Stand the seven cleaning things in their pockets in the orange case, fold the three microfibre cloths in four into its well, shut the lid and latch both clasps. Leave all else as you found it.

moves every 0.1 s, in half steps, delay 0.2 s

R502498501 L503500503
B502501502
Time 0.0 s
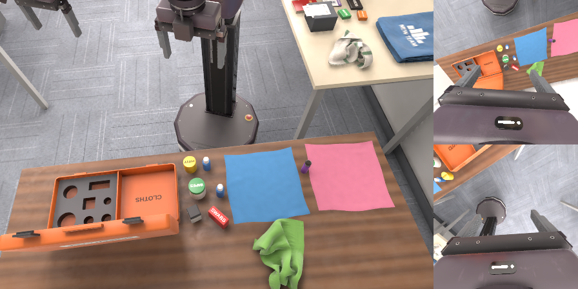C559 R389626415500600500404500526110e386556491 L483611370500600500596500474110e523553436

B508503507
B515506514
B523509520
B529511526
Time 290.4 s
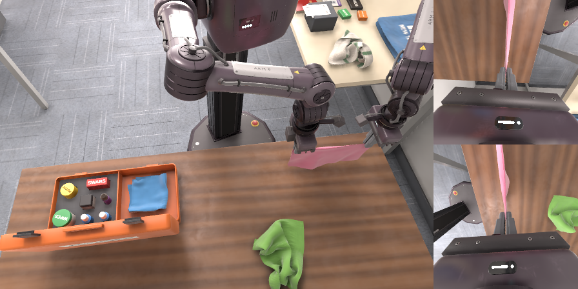C559 R554696358508600498509498400003e477603357 L609696363500600498491502600003e631598430

R460500453483498498500e468496498 L461500455482500497500
R460500453483500498500e471494500 L460500453483498498500
R460500453483500498500 L460500453483498498500
R460502453483498498500 L459500455483500498500
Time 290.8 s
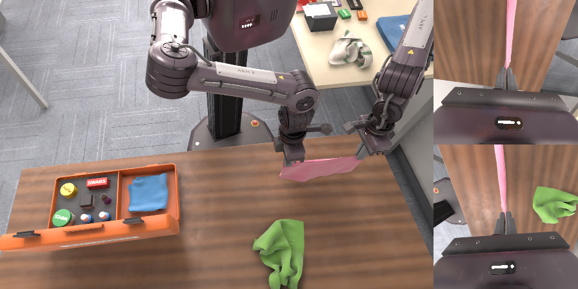C559 R545696347509599485510485402003e469601356 L601697353502599485490515598003e627599425

R462500452483498498500 L461500455483500498500
R460500453484498500500 L461500455483498498500
R462498452483500498500 L461500457483498498500
R462500452483500498500 L461498457483498498500
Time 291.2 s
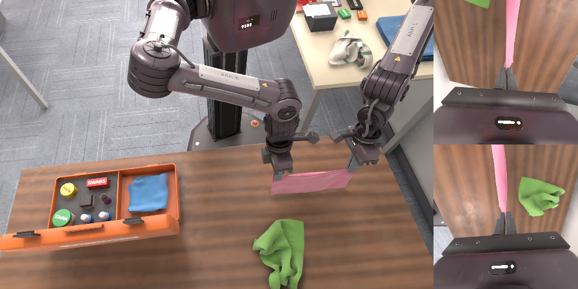C559 R537697336510596473511472405003e461601357 L592697342503596473490527596003e623601420

R463502456483498498500e468500505 L462500459483500498500
R472508473485498498500e480500503 L472508473485500498500
R481516491487500499500 L481516491487500499500
R488522503487500499500 L489524505487500499500
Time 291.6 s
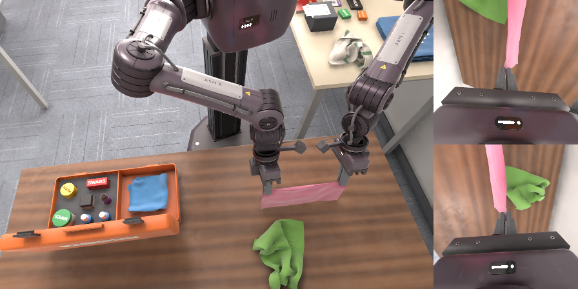C559 R529698325512591461511460409003e454601358 L583698332505592461489539591003e619603416

R494524514489500499500 L495524514489500499500
R497520526494500500500 L497518526492500500500
R495514535496500499500 L495514535
R496512536 L496512538498500499500
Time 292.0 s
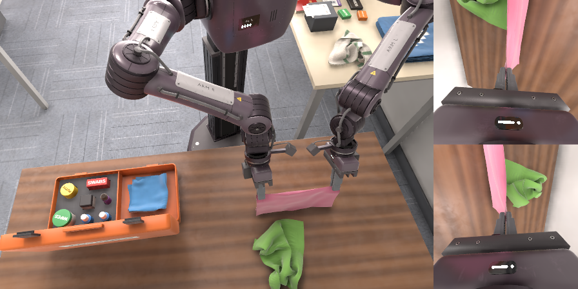C559 R526703326513588454511453413003e453604357 L581703333505588454490547588003e621606417

R496512536498500501500 L496512536498500499500
R496512536496500501500 L496512536496500501500e508500506
R496514536 L496514536e508500508
R496520538 L497518536e508508506
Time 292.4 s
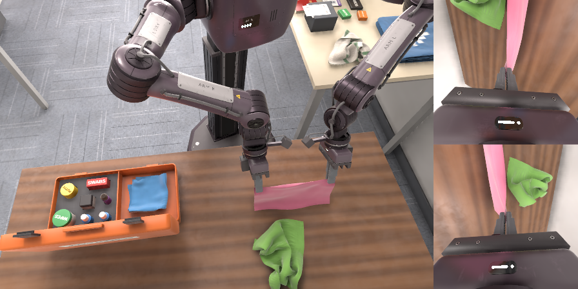C559 R525706334513587452511451414003e454606357 L580706341506587452490549587003e624607420

R496524536 L496526538e507516504
R496528536 L496528536e508518506
R496530536 L496528536
R496528536 L496530536
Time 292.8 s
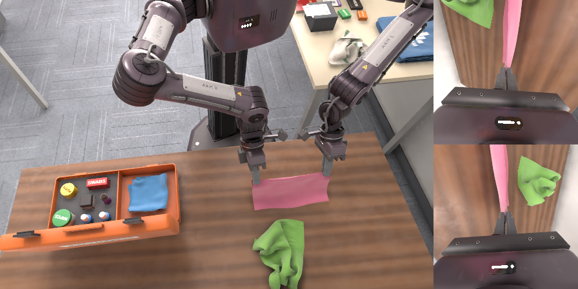C559 R524711342513586451511450414003e456609356 L579711349505587451490549586003e626609421

R496528536 L496530536
R496530536e521520494 L496528536
R496530536 L496528536e511528509
R496528538 L496528536e515540519
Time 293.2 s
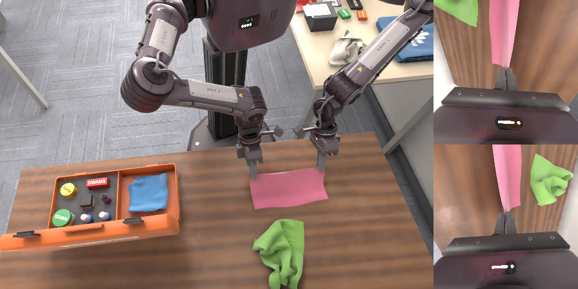C559 R523718350512587451511450414003e460614355 L578718357505587451489549586003e628613423

R496526536 L496528536
R496526532 L496526532
R497522526e502532501 L497520526
R496510516499500498500 L498510515
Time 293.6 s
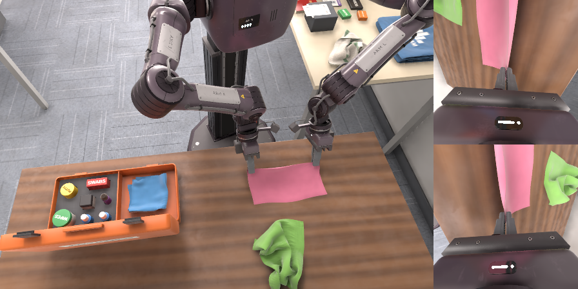C559 R523724358513587451511450414003e464619355 L577725364505587451489549586003e630619426

L498502507
hold
hold
hold
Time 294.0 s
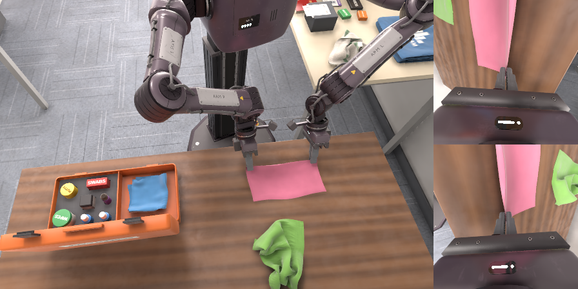C559 R522727360513586451511450414003e463622355 L577727367505587451490549586003e630620426

hold
R501500502
R502500501 L500500500
hold
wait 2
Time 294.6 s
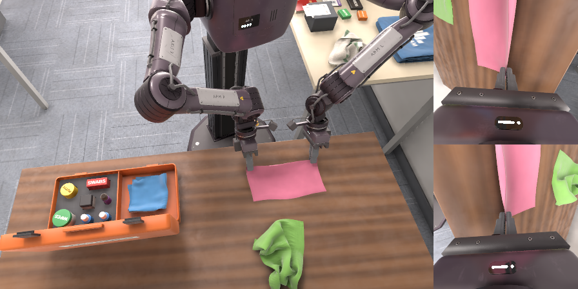C559 R522727360513586451511450414003e464622355 L577727367505587451489549586003e630620426

R499498502500500500513 L499498502499500498513
hold
hold
hold
hold
